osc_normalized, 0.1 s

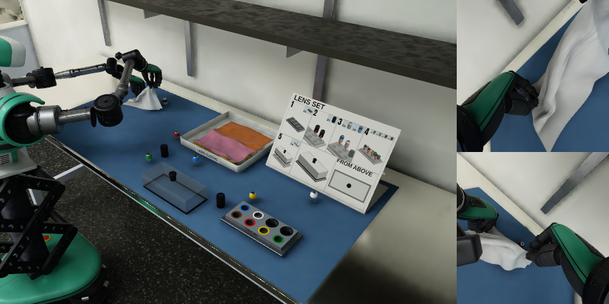R 669 -167 137, 10 6 -99, 98 18 11, 0, tips 16 39 125, 20 52 126, 4 51 126, -13 47 122, -28 49 109. L 690 -18 20, 4 -2 -100, -99 16 -5, 0, tips 16 -45 123, 21 -59 125, 4 -59 125, -12 -53 122, -28 -56 109. Base. Camera -373 -1602 906, 62 56 -55, 67 -74 0

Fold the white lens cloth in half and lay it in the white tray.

[0.000, 0.000, 0.000, 0.000, 0.000, 0.000, 1.00, 0.000, 0.000, 0.000, 0.000, 0.000, 0.000, 0.000, 0.000, 0.000, 0.000, 0.000, 0.000, 0.000, 0.000, 0.000, -0.003, 0.005, 0.013, 0.000, 0.000, 0.000, 1.00, 0.000, 0.000, 0.000, 0.000, 0.000, 0.000, 0.000, 0.000, 0.000, 0.000, 0.000, 0.000, 0.000, 0.000, 0.000, 0.000, 0.000, 0.000]
